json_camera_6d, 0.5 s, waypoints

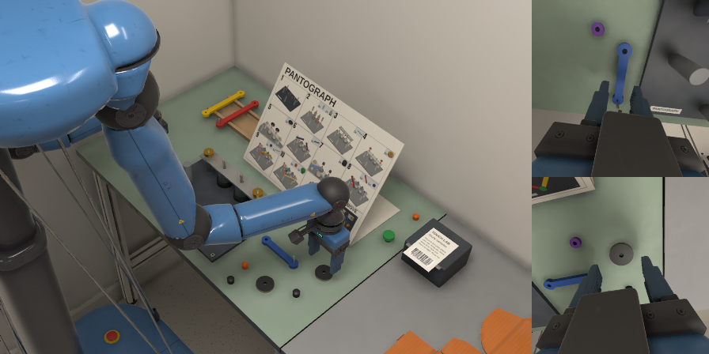R 139 193 1637, -1 70 72, 65 55 -53, 62. L -301 -49 1868, -1 70 71, 64 55 -54, 34. Base. Camera 2146, 0 -70 -72
{"right": {"position": [0.139, 0.193, 1.637], "rotation": [0.760, -0.460, 0.459, 0.649, 0.549, -0.526], "gripper": 0.062}, "left": {"position": [-0.301, -0.049, 1.868], "rotation": [0.771, -0.452, 0.449, 0.637, 0.553, -0.537], "gripper": 0.034}, "base": [0.000, 0.000, 0.000]}

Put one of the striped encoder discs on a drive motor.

{"right": {"position": [0.141, 0.226, 1.669], "rotation": [0.744, -0.478, 0.466, 0.668, 0.535, -0.517], "gripper": 0.062}, "left": {"position": [-0.301, -0.049, 1.868], "rotation": [0.773, -0.450, 0.447, 0.634, 0.555, -0.539], "gripper": 0.034}, "base": [0.000, 0.000, 0.000]}
